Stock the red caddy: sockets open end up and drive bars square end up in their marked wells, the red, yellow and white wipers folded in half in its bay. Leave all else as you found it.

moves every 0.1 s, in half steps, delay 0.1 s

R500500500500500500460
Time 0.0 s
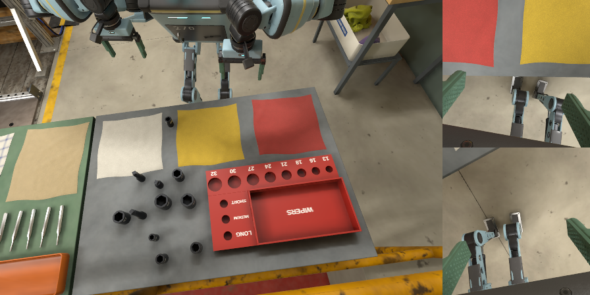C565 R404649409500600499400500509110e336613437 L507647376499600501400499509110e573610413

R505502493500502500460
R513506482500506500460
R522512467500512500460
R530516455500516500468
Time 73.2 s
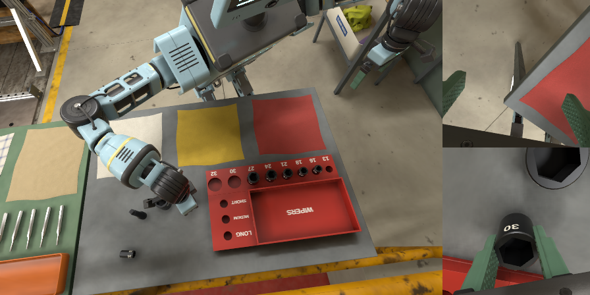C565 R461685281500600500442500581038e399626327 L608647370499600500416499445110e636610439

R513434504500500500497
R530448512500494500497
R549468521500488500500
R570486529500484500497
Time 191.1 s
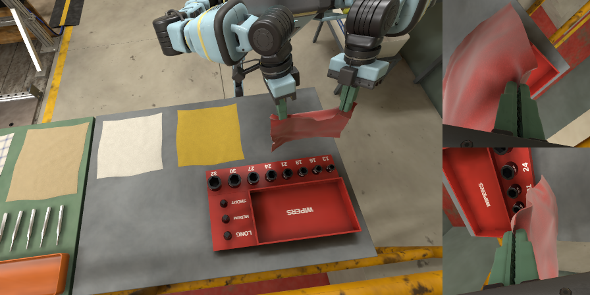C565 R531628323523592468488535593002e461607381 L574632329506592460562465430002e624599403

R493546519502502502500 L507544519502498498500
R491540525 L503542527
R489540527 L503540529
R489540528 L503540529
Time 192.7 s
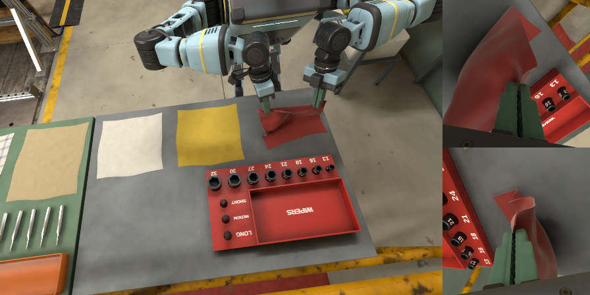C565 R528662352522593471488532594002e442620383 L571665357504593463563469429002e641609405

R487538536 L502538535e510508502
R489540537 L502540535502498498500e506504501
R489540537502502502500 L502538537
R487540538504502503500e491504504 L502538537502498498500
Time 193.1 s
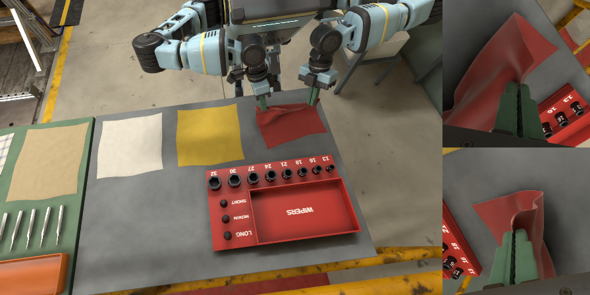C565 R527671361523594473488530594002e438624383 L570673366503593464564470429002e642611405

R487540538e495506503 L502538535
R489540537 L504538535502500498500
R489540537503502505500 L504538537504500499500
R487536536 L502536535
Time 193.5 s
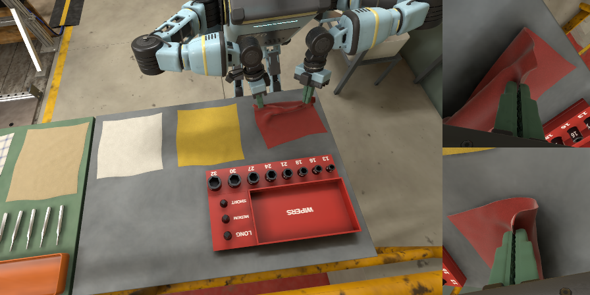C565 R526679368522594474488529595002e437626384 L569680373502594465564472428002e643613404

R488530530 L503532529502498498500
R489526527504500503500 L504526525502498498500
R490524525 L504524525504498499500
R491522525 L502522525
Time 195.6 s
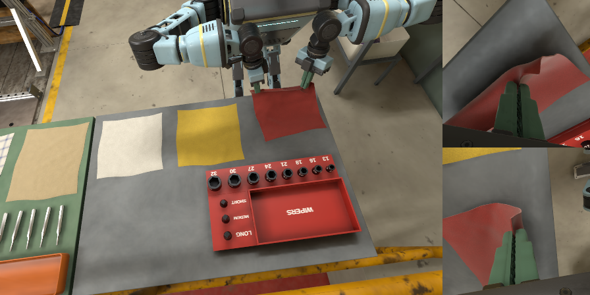C565 R523670380518598493487510599002e437622385 L568672386492597478567489426002e649612409

R496436497515500505500 L500440502513498508500e509482516
R496438499514500502500 L499440504511500508500
R496442501510500502500 L499440506509500506500
R495444503508500503500 L499444508508500503500
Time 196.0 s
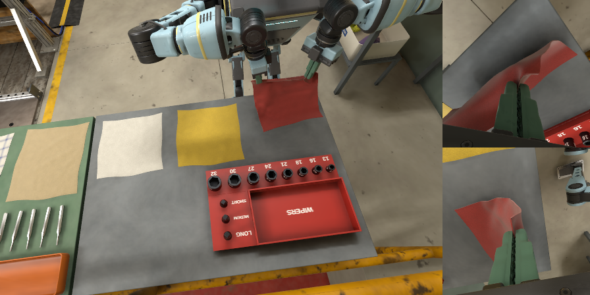C565 R523656380517599503487499599002e439616385 L568659386485598486568500426002e651608412

R497446508508500503500 L497446508507500505500e498498500
R497444508508500503500 L497448508507500505500e497504495
R495444507509500504500 L499450508508500503500e496498497
R494444509510500502500 L496450509506500503500
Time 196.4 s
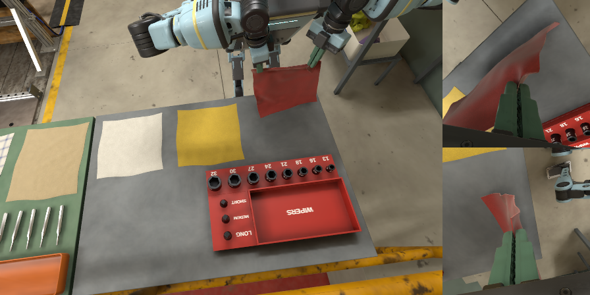C565 R523644381516598508487494599002e441611386 L567647387481598490567506426002e651607413

R496446509508500501500 L496448509505500505500
R497446508508500501500 L496450509507500505500
R497448508508500503500 L497452508508500503500
R497460506506500503500 L497462506506500503500
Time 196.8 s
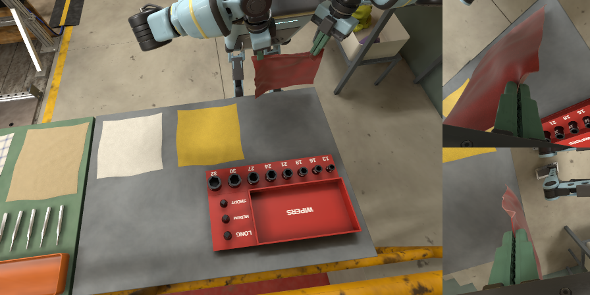C565 R522631383515598514488488598002e444607387 L566636389477597494567512427002e649604413

R497472504504500501500e507482507 L499474504
R498484502 L499486504
hold
hold
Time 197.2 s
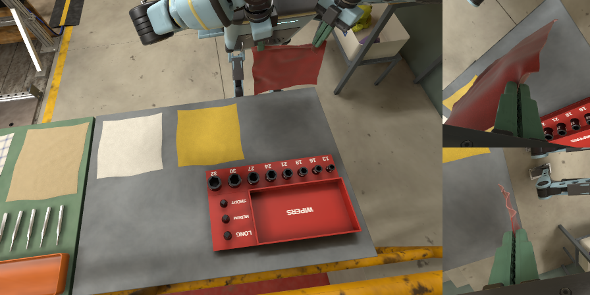C565 R521625384515597517488484598002e445603388 L566630390476597497567514427002e648603414

hold
hold
hold
R499516492 L502514490502500500500
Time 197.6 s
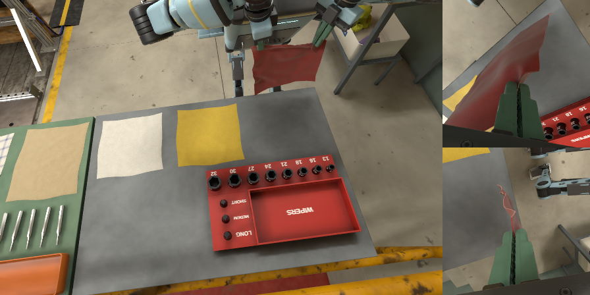C565 R521625384515597517488484598002e445603388 L566630390476597497567514427002e648602414

R499530482 L503530482
R500540476 L504538476
R500542476 L504540476500502502500e509518496
R500542476 L505540474
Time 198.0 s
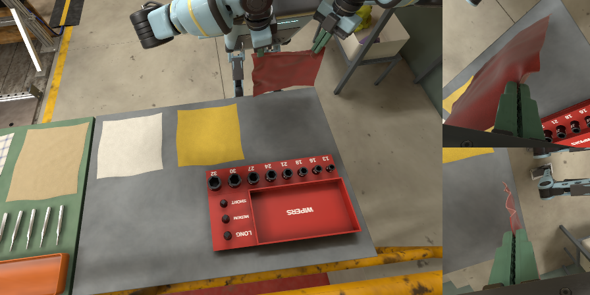C565 R522630381515597517488484598002e445606387 L566635387475597497567515427002e649606412

R501540474498500502500 L507540475
R501540470 L505542470
R502542466498500500500 L506540469500500498500
R500542464496500499500 L506538467498500498500
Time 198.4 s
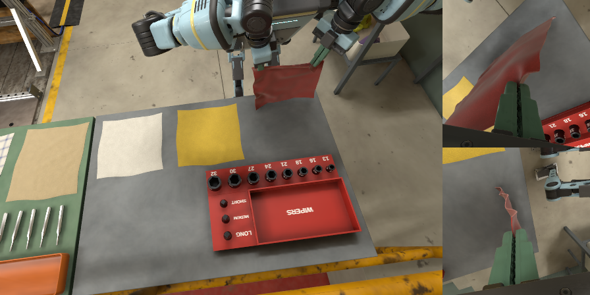C565 R522638375515597517488485598002e445611385 L567643382474597497566515427002e650610411

R501542462 L506538467
R503542462496500501500 L506538465498500498500
R503544460 L506540465499500496500
R503542460e505516493 L506538465
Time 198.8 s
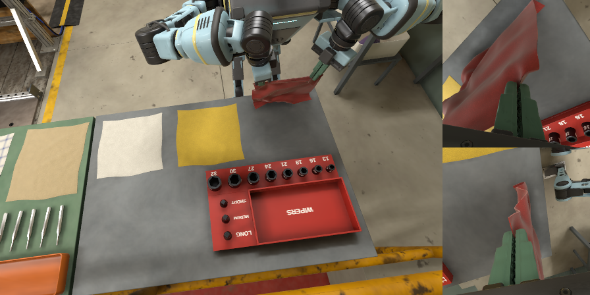C565 R523647367515598515487487598002e445616382 L568652374475597496566514426002e650615408

R503542460496500499500 L506538465498500498500
R503542460 L506540467496500497500
R503544462496500501500 L504538464
R501544460 L504538464498500498500e492512490
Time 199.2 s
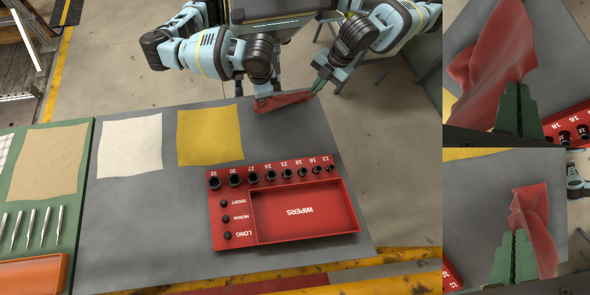C565 R524656358516598513487489599002e447620380 L569660367477597494566511426002e648619406

R503544460 L506540467498500498500
R503542460496502499500 L506538465498500498500
R503542460 L506538465498500498500
R503542462496500501500 L504538466
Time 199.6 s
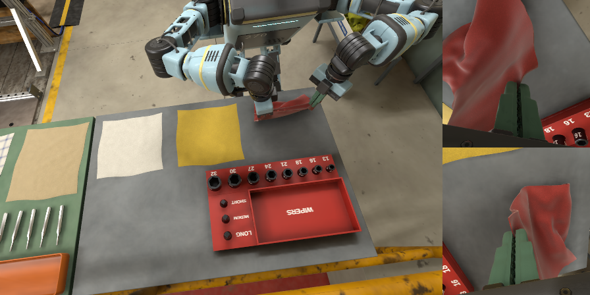C565 R525665350516598511488491599002e449625378 L570668359478597493566510426002e647623404

R503544462496500501500 L506540467498498498500
R503544460 L506540465496498497500
R503544460496500499500 L506538465496500497500
R502538464 L506534469499500496500
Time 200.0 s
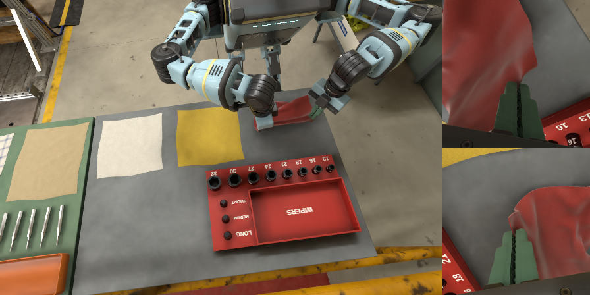C565 R526674342516598509488493599002e453629376 L571676352479597491567507426002e645627401

R501534470496500501500 L505532472499498496500
R501530474495500503500 L505530474499496496500
R500528476495500503500e513504496 L504528476499496496500
R500528476 L504528480499496496500
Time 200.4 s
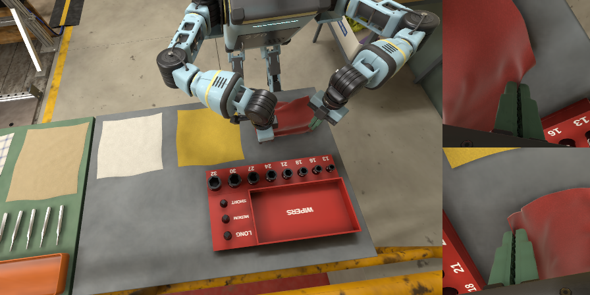C565 R527681335516599507487495599002e456633375 L571683346482598490568505427002e642630399

R500528476496500501500 L503526482499494496500
R500530476495502503500 L504524480499494496500
R500530478495502503500 L504524480501494496500
R500528480495500503500 L503522482501494496500
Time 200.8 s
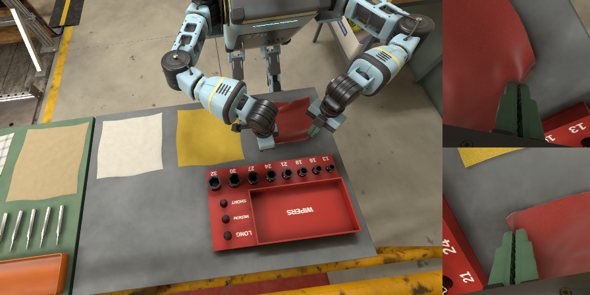C565 R527687330515599505488497599002e459635374 L572688341485598488571502429002e639632397

R499524482495500503500 L502520486499494496500
R498514487 L503512492
R497506495498500502500
hold
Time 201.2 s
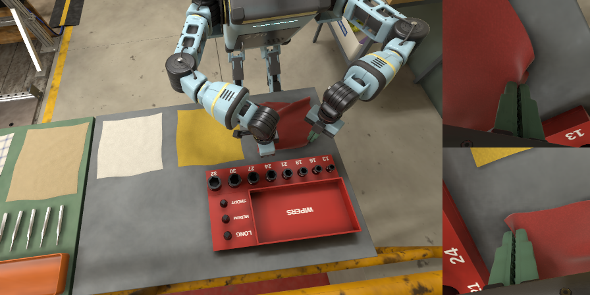C565 R528692327513599502488499599002e461637374 L572692338488598488573501432002e637634396

R498502498
R498502498
hold
hold
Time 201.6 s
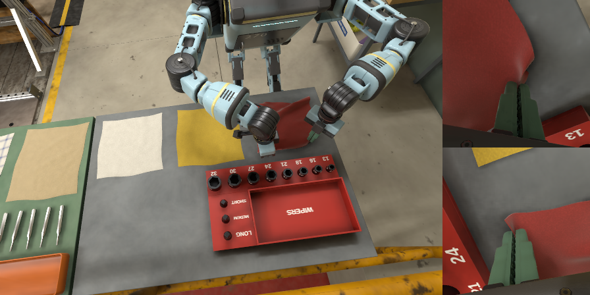C565 R528692327513599502487500599002e461637374 L572692338488598487573501432002e637634396

R497490508 L501490506
R495474517498500500500 L501478516500502498500
R493460525 L500464524498504498500
R492454533498500500500 L499456528498504500500
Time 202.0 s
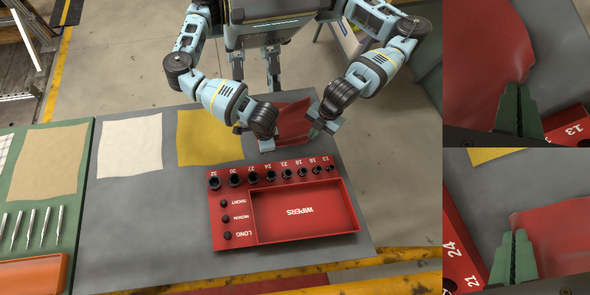C565 R527688329514599501487501599002e459635374 L572689341488598487572500431002e638632397

R493450537498500500500 L501452531498504500500e518466513
R493446537496500499500 L500452533498504498500
R493446537498500500500 L498450534498504498500
R491446537498500498500 L498450534498504498500
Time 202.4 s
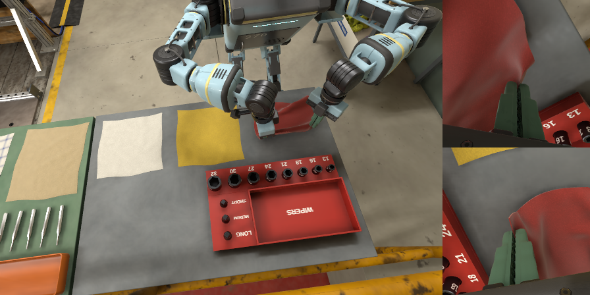C565 R527676337515599499487503599002e453630376 L571678347488598485570498429002e641626399

R493446537e477468514 L500450533498504498500
R493446537498500500500 L498448534498504500500
R493448539 L497446538498504500500
R493450541498502500500 L499448540498502498500
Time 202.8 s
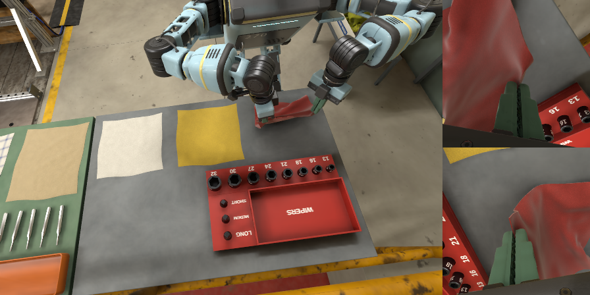C565 R526664346517598498487505599002e448624379 L570667355487598483568496426002e643620402

R493450541 L499450542
R490450543 L496452544
R490450545 L497454542
R492452545 L497456542
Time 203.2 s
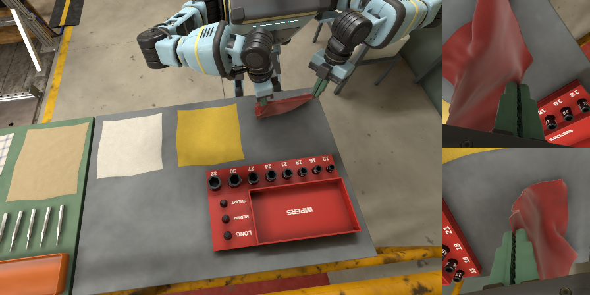C565 R525653355518598497488506599002e445618382 L569655364488598482567495426002e645614405

R492452545 L497456542e503468517
R492452545 L497454542
R492452545e495468515 L497454542
R492452545e495466517 L497456542
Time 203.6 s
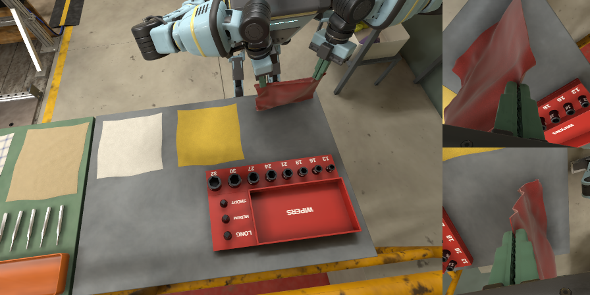C565 R523642365518598496488506599002e443613384 L568645373488598483567495426002e646608409

R492452547502498502500 L497456540
R492452545 L497456540
R493456541 L497462538
R494462535 L498466534
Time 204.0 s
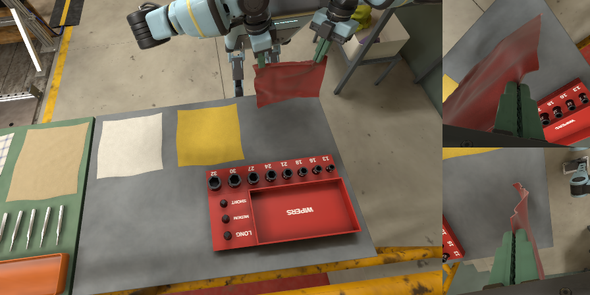C565 R522632375518598497487505599002e442606388 L567636382488598483567495426002e645602412

R493474525 L500474524
R495484517 L500484514e498498500
R497492508 L501494506
L502498502
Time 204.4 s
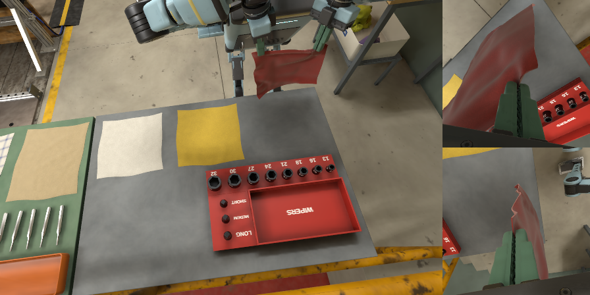C565 R521626380518598497487505599002e442603390 L567631386488598483567495426002e645600413

hold
hold
hold
hold
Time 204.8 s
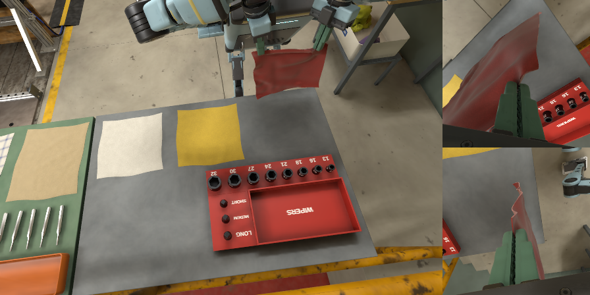C565 R521626380518598497487505599002e442603390 L566631387488598483567495426002e645599413

hold
B493500500
B479500500
B464500499
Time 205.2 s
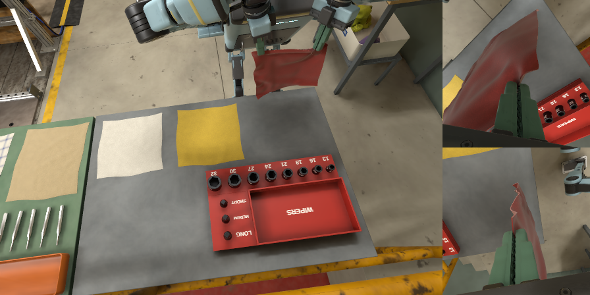C565 R521627381518598498487504599002e442603391 L566631388488598483567496426002e645599414

B454500499
B454500499
B463501499
B478501499
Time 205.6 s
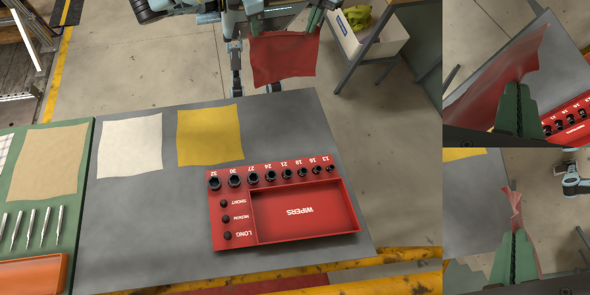C565 R518626402518598497487505599002e439603409 L563630408488598482567495426002e642599432

hold
hold
hold
hold
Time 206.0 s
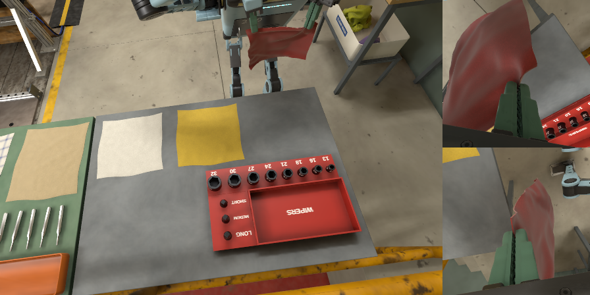C565 R518626404518598497488505599002e439603415 L563631410488598483567495426002e642599437

hold
hold
hold
R500500500500500500500 L500500500500500500500
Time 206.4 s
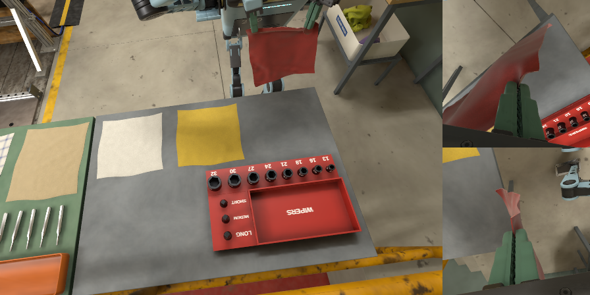C565 R518626404518598497488505599002e439603414 L563631411488598483567495426002e642599437

hold
hold
hold
hold
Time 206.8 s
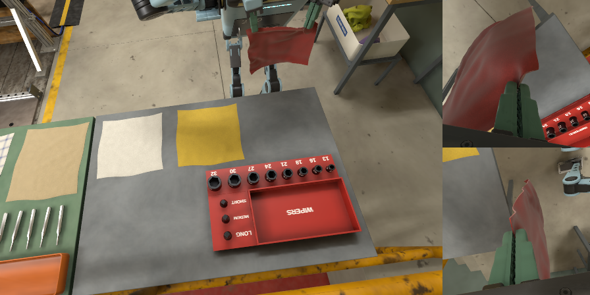C565 R518626405518598497488505599002e439603414 L563631411488598483567495426002e642599437

hold
hold
hold
hold
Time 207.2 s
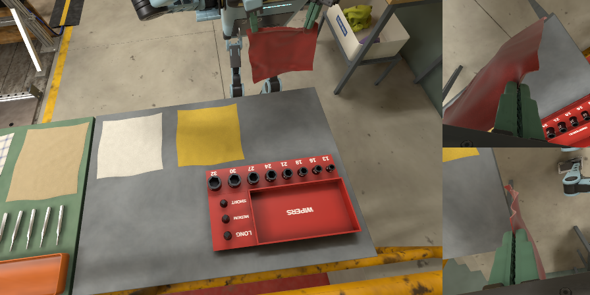C565 R518626405518598497488505599002e439603414 L563631411488598483567495426002e642599437

hold
hold
hold
hold
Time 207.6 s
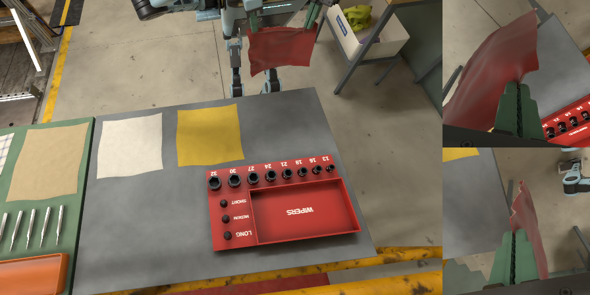C565 R518626405518598497488505599002e439603414 L563631411488598483567495426002e642599437

hold
hold
hold
hold
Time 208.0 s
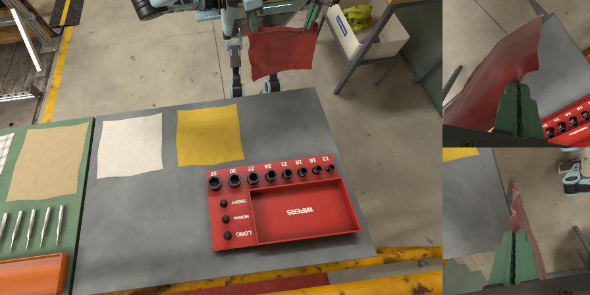C565 R518626405518598497488505599002e439603414 L563631411488598483567495426002e642599437

hold
hold
hold
hold
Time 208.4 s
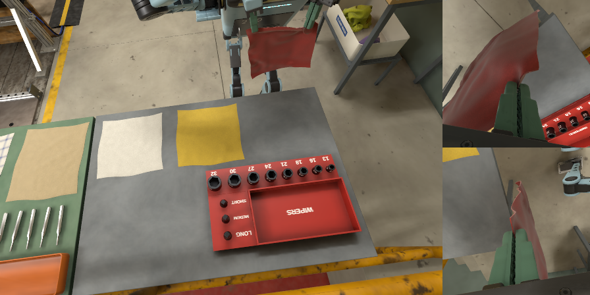C565 R518626405518598497488505599002e439603414 L563631411488598483567495426002e642599437

hold
hold
hold
hold
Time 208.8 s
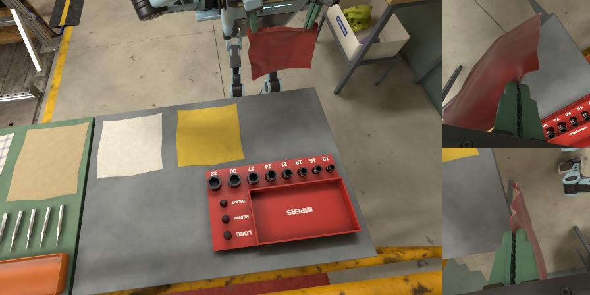C565 R518626405518598497488505599002e439603414 L563631411488598483567495426002e642599437

hold
hold
hold
hold
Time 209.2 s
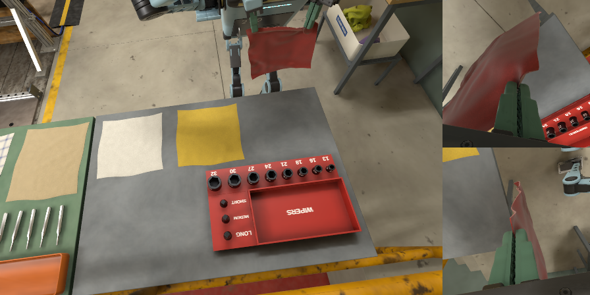C565 R518626405518598497488505599002e439603414 L563631411488598483567495426002e642599437

hold
hold
hold
hold
